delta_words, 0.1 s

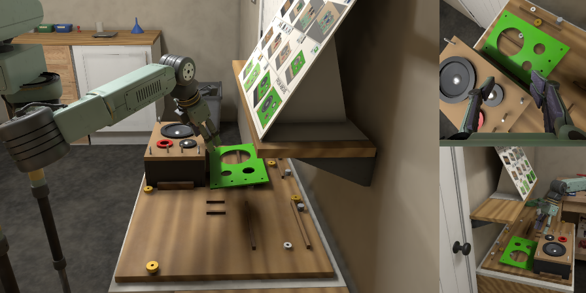R -42 435 957, 25 89 38, 63 15 -77, 70. Base. Camera 590, 0 44 90, 100 0 0

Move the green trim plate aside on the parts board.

R right 29 down 19 near 13 tipnear 3 cw 15 tipleft 7 open 2 B500500500
